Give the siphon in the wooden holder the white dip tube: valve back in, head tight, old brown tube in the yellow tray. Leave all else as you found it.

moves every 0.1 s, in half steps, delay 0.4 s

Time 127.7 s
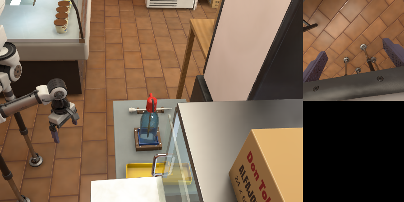C545 R428748438503600491457493410110e344711415

hold
R500496500
R500484500e500484500
R500468500e500468500
R500454500e500456500
R500446500e503452500
R500446500e503452500
R500450500e500452500
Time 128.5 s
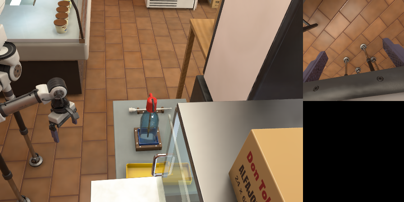C545 R428744438503600491457493410110e344708415

R500456500e500454500
R500456500e500454500
R500454500e500454500
R500456500e500456500
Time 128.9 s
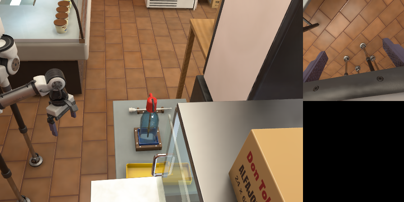C545 R428735438503600491457493410110e344700415

R500458500e500456500
R500464500e500458500
R500474500e497466500
R500488500
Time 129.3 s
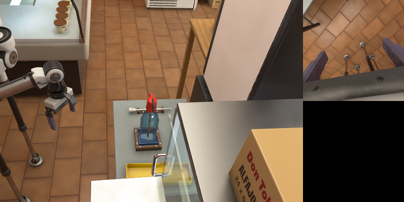C545 R428724438503600491457493410110e344689415

hold
hold
R525496510503536497470e518454506
R550496521503572495500e543438507
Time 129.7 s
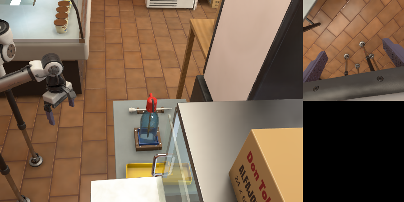C545 R428719438503600491457493410110e344682415

R569498528505598493500e566444509
R574500531505606493500e574464510
R577498531505610493500e577468513
R577496531505612493500e578470517
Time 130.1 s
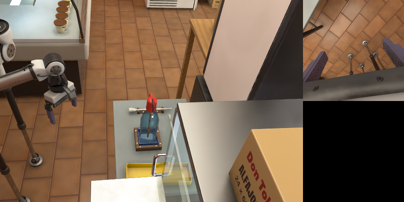C545 R431718439502600492443495418109e345679415

R577496531503612492500e578486517
R576498530505612493500e578492520
R577498531505612493500e576488524
R577498531503612495500e576482530
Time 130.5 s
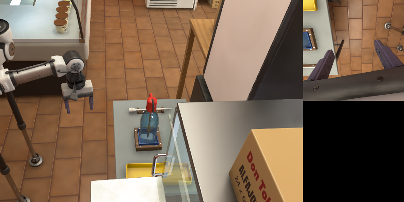C545 R446718445501600493402500479080e360670417

R576498532503612495500e574480534
R576498530503612495500e568482536
R577498528503612495500e569482540
R576498530505612496500e569488543
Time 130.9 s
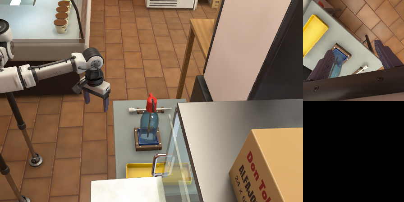C545 R464717452501600495422504563080e380665423

R577498531503612497500e569490549
R577498531503612497500e569492552
R577498531502612496500e564496553
R576498530502612496500e565498557
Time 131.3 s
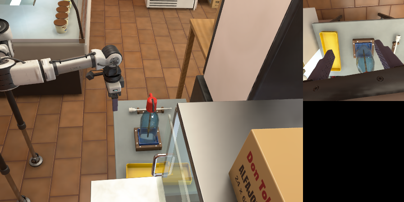C545 R480717458501600496491504600080e395662431

R576498532502612499500e566504564
R577498531502612499500e566508570
R577500531502612499500e565512576
R575500528502610499500e565518581
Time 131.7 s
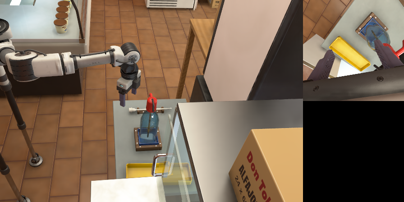C545 R496717465500600498565501576080e409661443

R565498526502598499500e558520579
R554500522500582500500
R532500512499550498500
R512502505
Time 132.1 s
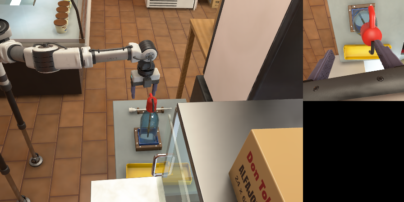C545 R512716471500600500600500507080e423664459

hold
hold
R499522496500498500488
R496544493
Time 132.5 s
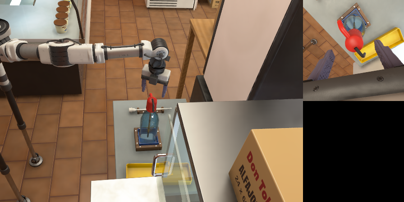C545 R519716474500600500595500468080e430667469

R495560491
R498560494
R499558498
R500548500500500500460e499514493
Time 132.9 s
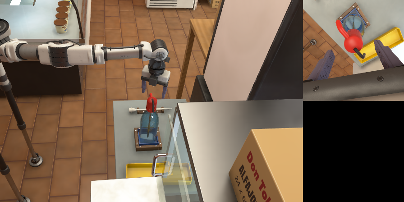C545 R519718473500600500595500469080e430668468

R500528500500500500460
R500508500500500500460
R498500501500500500490
R500500500500496500490
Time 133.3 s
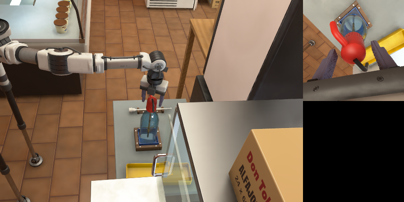C545 R518732472500600500595500469054e429673464

R500500500500474500490
R500500500500450500500
R500500500500432500500
R500500500500422500500
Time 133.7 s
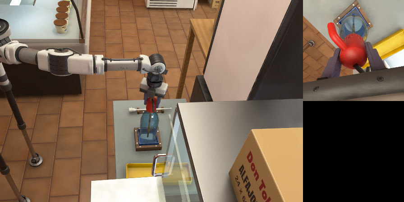C545 R518733472500600500595500469045e429673464

R500500500501406502500e498502501
R500500500501390502500
R498500501501380502500
R498500501501376502500e502508499
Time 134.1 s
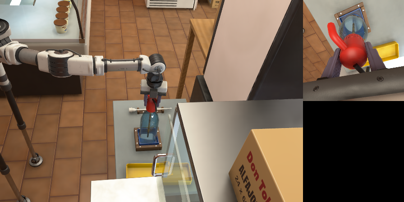C545 R518733472500600500600500504045e429674463

R498500501501374502500
R498500501501374502500
R500500500501376502500e501508502
R500500500501376502500
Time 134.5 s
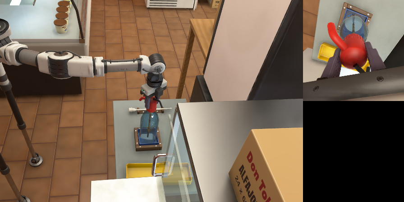C545 R518732472500600500568500573045e429676463

R498500501501374502500e503502503
R498500501501374502500
R500500500500374503500
R500500500500374503500e502504506
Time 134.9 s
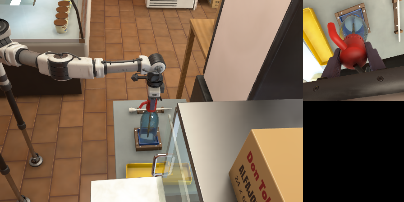C545 R519732472501600500486500599045e429677462

R499500498500374503500
R497500500500374500500
R499500498500376500500e499504498
R500500500498376501500
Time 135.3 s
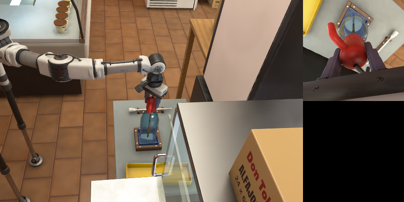C545 R519732472500600500414500551045e429678462

R500500500498374501500
R500500500500376500500e500502500
R500500500500388500500
R500500500498408501519
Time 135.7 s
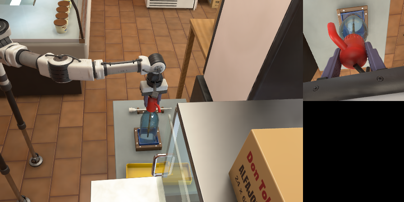C545 R518732472500600500406501466045e429679462

R500500500500444500500
hold
hold
R500500500498500501500
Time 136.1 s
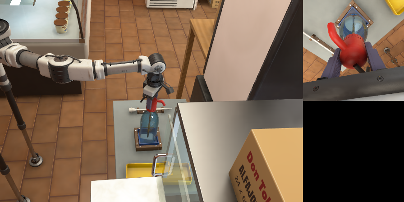C545 R518732472500600500468500405045e429680462

hold
hold
hold
R500470500500520500500
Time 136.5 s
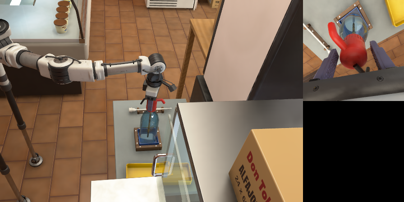C545 R518732472500600500477500403064e429680462

R502442499500542500500
R503426500499570498500e500458518
R500436500500592500500e500460518
R500458500500610500500
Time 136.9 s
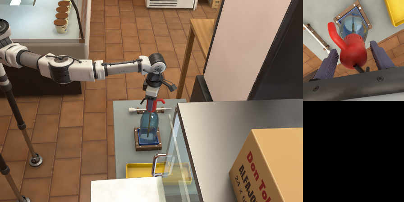C545 R518730472499600500473500404064e429680462

R500484500500620500500
R500500500498624501500e498496504
R500502500498624501500
R500500500500624500500
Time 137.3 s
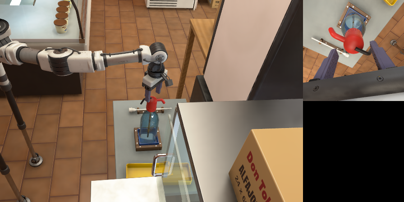C545 R518717472500600500422500437064e430672466

R500500500499624498500e499494498
R500500500500624500500
R500500500500624500500
R498500501500624500500e500496500
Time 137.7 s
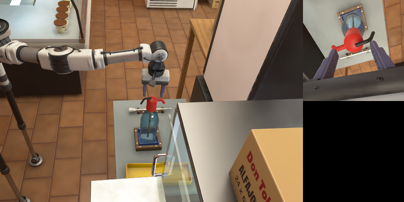C545 R518717472500600500400500508064e430672466

R500500500500624500500
R500498500500624500500e500492503
R500502500500624500500
R500500500500624500500e500488503
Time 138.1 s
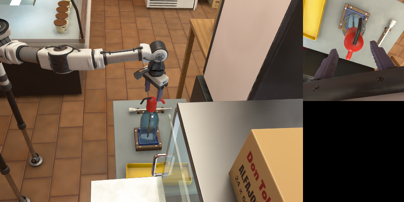C545 R518717472500600500452500588064e429671466

R500500500500624500500
R500498500500624500500
R500500500500624500500
R500502500498624501500e500492506
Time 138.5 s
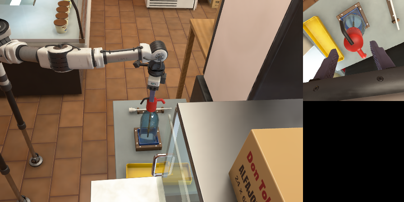C545 R518718472500600500537500593064e429670466

R500500500498624501500
R501500502499624498500
R500506500499622498500e496494498
R499532498500614500500
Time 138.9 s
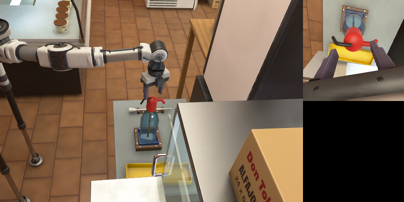C545 R518717472500600500591500541064e429669466

R500558500500602500500
R500572500500578500500
R500562500500552500460e498518489
R499536498500528500460e498506494
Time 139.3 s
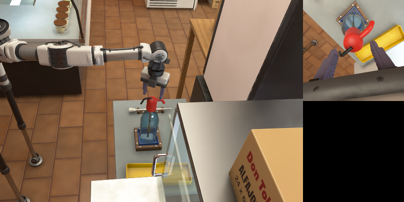C545 R518718472500600500590500457064e429668467

R500512500500510500460
R500502500500500500460
R500500500500498500460
R500500500500500500490
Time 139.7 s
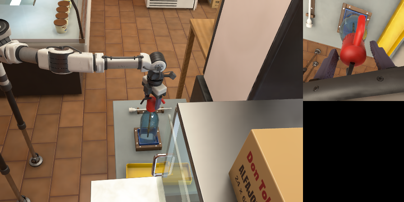C545 R518731472500600500559500419063e429672465

R500500500500494500490
R500500500500462500490
R500500500500428500500
R500500500502402499500e500506494
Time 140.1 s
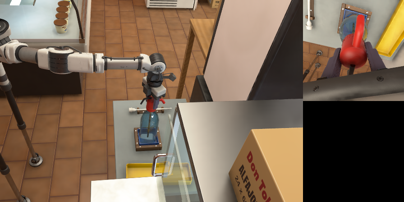C545 R518732472500600500557500418045e429672465

R500500500502390499500
R501500502502384499500
R501500502501384502500e501506502
R500500500503384500500
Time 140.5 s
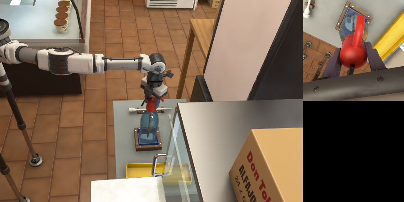C545 R518732472500600500581500441045e429673464

R500500500503384500500
R498500501501384502500e500506500
R498500501501384502500
R500500500501382502500
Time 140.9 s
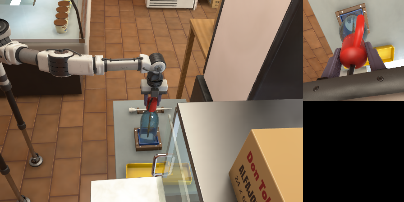C545 R518732472500600500596500529045e429674463

R500500500501382502500e504506502
R498500501501384502500
R498500501501384502500
R500500500500384503500e502504506
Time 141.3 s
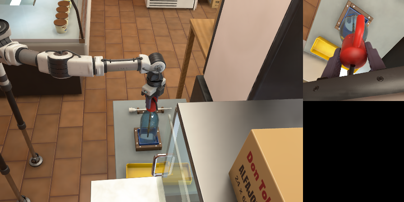C545 R519731472501600500544500590045e429676462

R499500498500384503500
R499500498500384503500
R497500500500384503500
R499498498500384503500e502504506
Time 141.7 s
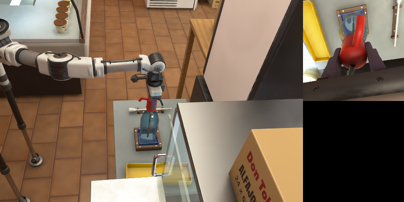C545 R519731472501600500473500596045e429677462

R499498498498384501500
R500498500498384501500e502500506
R500498500498386501500
R500498500498398501500
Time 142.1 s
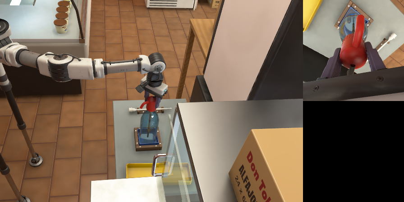C545 R519731472501600501407500537045e429678462

R499500498498416501519e503500503
R499500498498450501500
R499500498497480500500
R500500500
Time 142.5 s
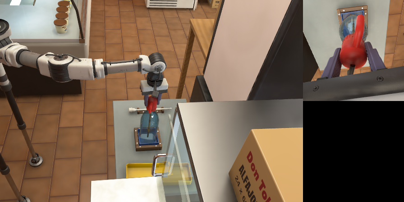C545 R518731472500600501405500468045e429679462

R500500500500500500500
hold
hold
R500484500500538500500
